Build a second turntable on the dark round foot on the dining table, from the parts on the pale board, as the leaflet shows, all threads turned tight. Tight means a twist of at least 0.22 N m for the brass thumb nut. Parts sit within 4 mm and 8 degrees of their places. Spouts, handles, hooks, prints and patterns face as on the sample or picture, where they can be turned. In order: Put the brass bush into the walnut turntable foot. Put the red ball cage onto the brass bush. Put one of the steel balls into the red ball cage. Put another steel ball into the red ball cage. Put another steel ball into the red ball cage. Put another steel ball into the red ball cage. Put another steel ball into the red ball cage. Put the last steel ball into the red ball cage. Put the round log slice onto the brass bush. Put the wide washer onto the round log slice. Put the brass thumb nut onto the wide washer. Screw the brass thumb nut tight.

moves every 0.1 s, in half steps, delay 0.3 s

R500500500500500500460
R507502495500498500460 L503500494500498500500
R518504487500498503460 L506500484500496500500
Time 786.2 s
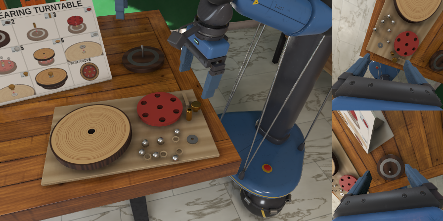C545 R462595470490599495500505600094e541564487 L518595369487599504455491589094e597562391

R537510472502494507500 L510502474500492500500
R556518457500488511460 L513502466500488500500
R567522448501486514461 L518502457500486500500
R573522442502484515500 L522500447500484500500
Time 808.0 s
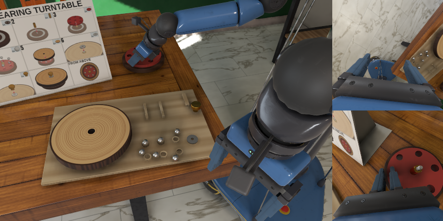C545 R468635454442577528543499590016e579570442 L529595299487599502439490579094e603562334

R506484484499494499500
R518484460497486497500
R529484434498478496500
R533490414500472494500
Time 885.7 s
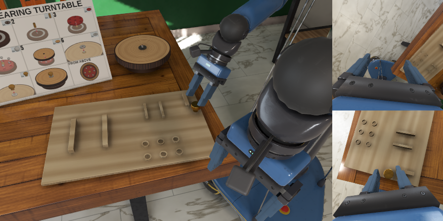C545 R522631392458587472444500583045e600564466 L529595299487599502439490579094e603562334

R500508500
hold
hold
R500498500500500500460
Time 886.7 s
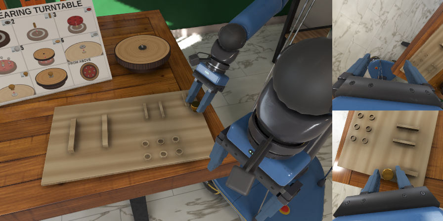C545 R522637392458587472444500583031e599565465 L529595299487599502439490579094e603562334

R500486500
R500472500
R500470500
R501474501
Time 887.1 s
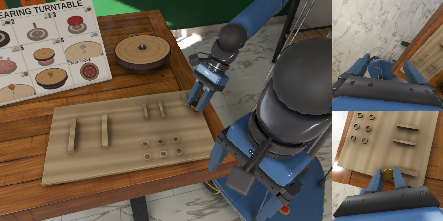C545 R522637392458587472444500583031e599565465 L529595299487599502439490579094e603562334

R501484501
hold
hold
R493490505500504500500
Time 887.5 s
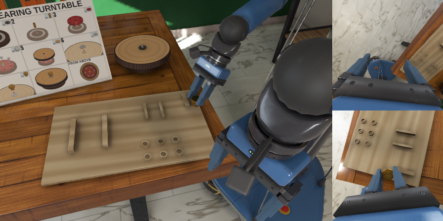C545 R522631392458587472444500583031e600564466 L529595299487599502439490579094e603562334

R485478511500508500500
R471472522500516500500
R455472534500524500500
R440480548500530500500
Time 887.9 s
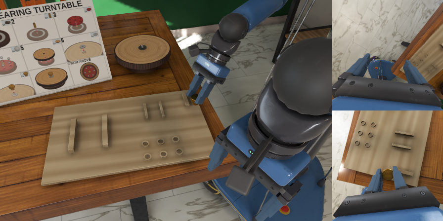C545 R521629393458587473446500584031e600564466 L529595299487599502439490579094e603562334

R429484554501534501500
R423486560501534501500
R422486564500534500500
R422486570500536500500
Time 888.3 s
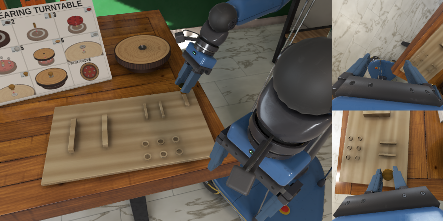C545 R508624403453587483466500594031e601566458 L529595299487599502439490579094e603562334

R426486574501536501500
R434486578503534500500
R440488583503532500500
R451490591501532501500
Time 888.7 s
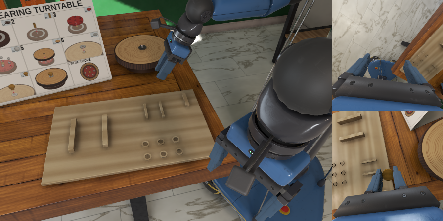C545 R493621416451587494488501599031e597568450 L529595299487599502439490579094e603562334

R463490596501532501500
R473490600500530500500
R483492601500526500500
R490492599501526501500
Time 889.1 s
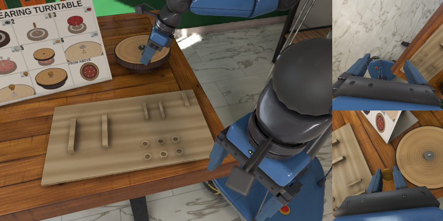C545 R481619435451587507513500599031e590570444 L529595299487599502439490579094e603562334

R492494594503526500500
R493500575501522499500
R494508557500518500500
R496512537501512501500
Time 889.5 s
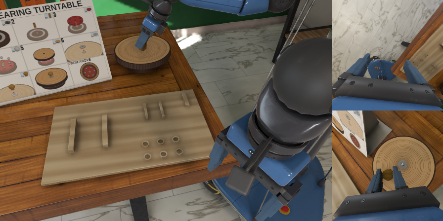C545 R477617460453587518536500593031e584570441 L529595299487599502439490579094e603562334

R498510520501508501500
R500506508
hold
hold
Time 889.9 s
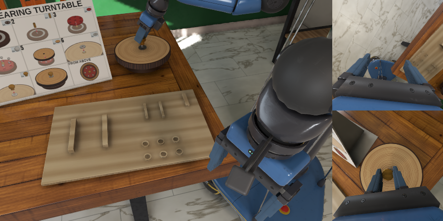C545 R476619469455587522544500590031e581570441 L529595299487599502439490579094e603562334

hold
R500504500
R500512500
R500512500
R500510500
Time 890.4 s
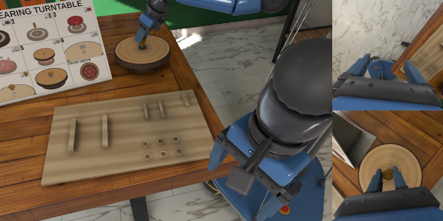C545 R476620470455587523545500589031e581570441 L529595299487599502439490579094e603562334

hold
hold
hold
R500506500499508499500
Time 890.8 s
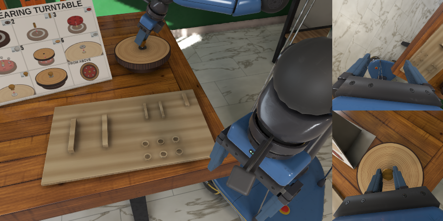C545 R476622470455586523545500589031e581570441 L529595299487599502439490579094e603562334

R500506500500516500500
R501506501500524500500
R501504501499530499500
R501504501499532499500
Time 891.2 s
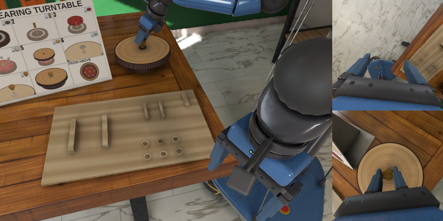C545 R476622470456586525549500587031e580570441 L529595299487599502439490579094e604562334

R501504501499534499500
R501502501500534500500
R501502501500534500500
R501502501499532499500
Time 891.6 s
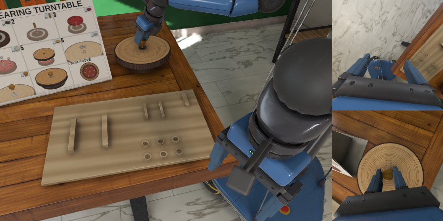C545 R476622470463586534567500574031e578570442 L529595299487599502439490579094e603562334

R501500501500530500500
R501500501500522500500
R500500500500514500511
R500500500
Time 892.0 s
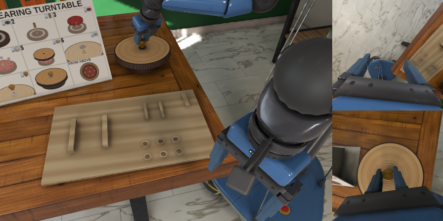C545 R476622470473587542583500555031e573570442 L529595299487599502439490579094e603562334

hold
hold
R500500500499500499500
R500500500493500496500
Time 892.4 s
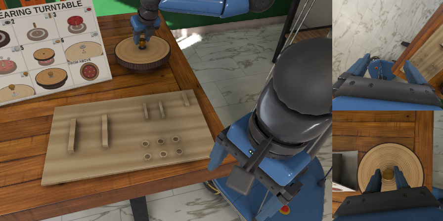C545 R477622470476586544588500547042e570570442 L529595299487599502439490579094e603562334

R501502499486500492500
R503502497477500487500
R503502497471500484500
R503502497468500484500
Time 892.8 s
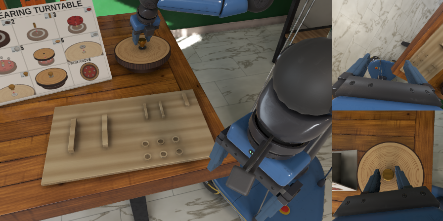C545 R477622470478589541588500547042e570570442 L529595299487599502439490579094e603562334

R504502496468500484500
R501500496470500483500
R503500497472500483500
R503500497478500488500
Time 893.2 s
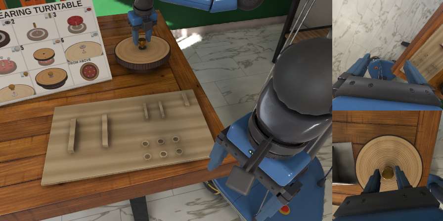C545 R477623469489597520588500547042e563569444 L529595299487599502439490579094e603562334

R501500499487500493500
R500498500494500497500
hold
hold
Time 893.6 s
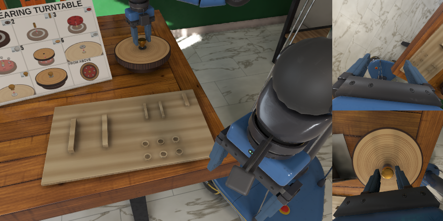C545 R477623469499600502588500548042e556567448 L529595299487599502439490579094e603562334

hold
R500500500500500500460
R500500500500500500460
R500500500500500500460
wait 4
R500498500500500500462
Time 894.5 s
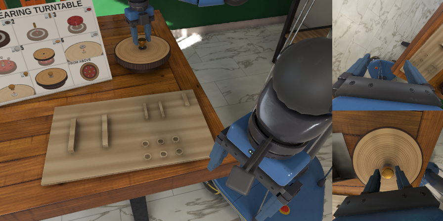C545 R478623469500600500588500548042e555567448 L529595299487599502439490579094e603562334

hold
hold
R500500500500510500500
R500500500500526500500
R500500500500552500500
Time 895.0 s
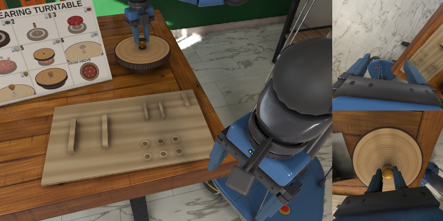C545 R478623469500600500588500548031e555567448 L529595299487599502439490579094e603562334

R500500500500584500500
R500500500500602500500
R500500500500606500500
R500500500500608500500
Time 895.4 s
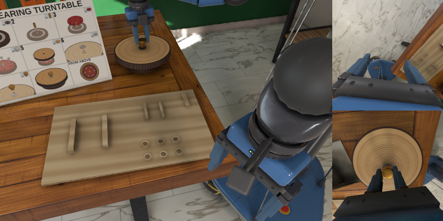C545 R478623469500600500598500519031e555567448 L529595299487599502439490579094e603562334

R500500500500608500500
R500500500500610500500
R500500500500610500500
R500500500500608500500
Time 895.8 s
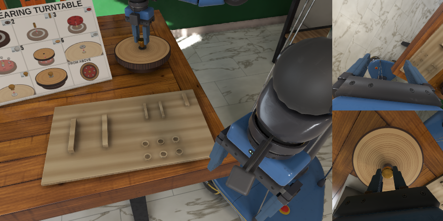C545 R478623469500600500581500441031e555567448 L529595299487599502439490579094e603562334

R500500500500608500500
R500500500500608500500
R500500500500608500500
R500500500500608500500
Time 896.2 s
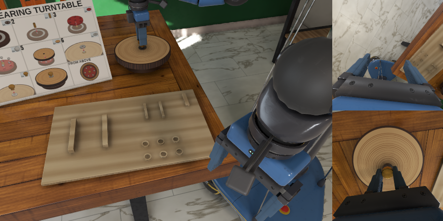C545 R478623469500600500521500402031e555567448 L529595299487599502439490579094e603562334

R500500500500608500500
R500500500500608500500
R500500500500610500500
R500500500500610500500
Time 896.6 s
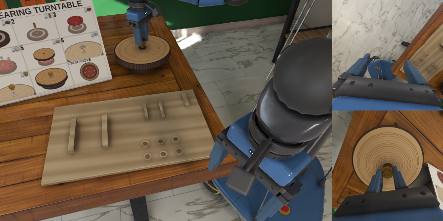C545 R478623469500600500441500419031e555567448 L529595299487599502439490579094e603562334

R500500500500608500500
R500500500500608500500
R500500500500608500500
R500500500500608500500
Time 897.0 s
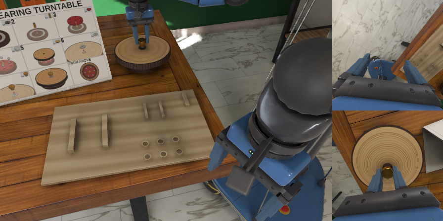C545 R478623469500600500401500489031e555567448 L529595299487599502439490579094e603562334

R500500500500608500500
R500500500500608500500
R500500500500608500500
R500500500500594500500
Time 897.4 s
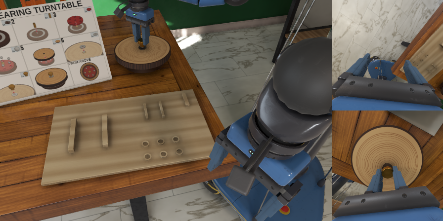C545 R478623469500600500425500566031e555567448 L529595299487599502439490579094e603562334

R500500500500566500500
R500500500500536500510
R500500500500514500500
hold
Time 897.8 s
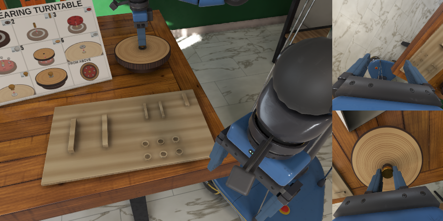C545 R478623469500600500500500600031e555567448 L529595299487599502439490579094e603562334

R500500500500500500500
hold
hold
hold
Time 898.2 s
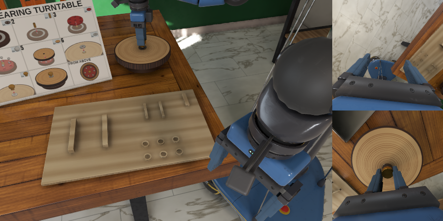C545 R478623469500600500511500599035e555567448 L529595299487599502439490579094e603562334

hold
R500498500500470500500
R500498500500436500500
R500500500500414500500
R501500501500400500500
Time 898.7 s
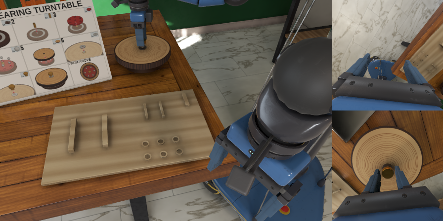C545 R477623469500600500507500600041e555567448 L529595299487599502439490579094e603562334

R503500500500392500500
R501500499500390500500
R500500500500392500500
R500500500500392500500
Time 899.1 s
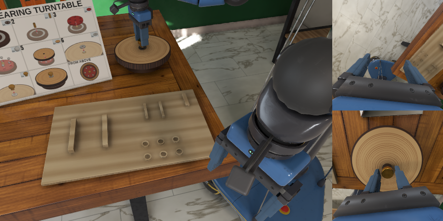C545 R478623469500600500442500581041e555567448 L529595299487599502439490579094e603562334

R500498500500392500500
R500498500500392500500
R500500500500392500500
R500500500500392500500
